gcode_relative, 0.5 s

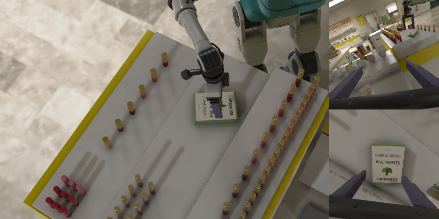R 507 -441 96, 6 12 -99, -94 33 -2, 105. L 332 328 207, 62 -73 -27, -78 -57 -25, 128. Camera 1257 -697 1675, -44 4 -90, 23 97 -7

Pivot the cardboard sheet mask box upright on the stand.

T1 G91 G1 X6.3 Y34.2 Z-1.0 A-12.3 B4.1 C2.5 S128.0
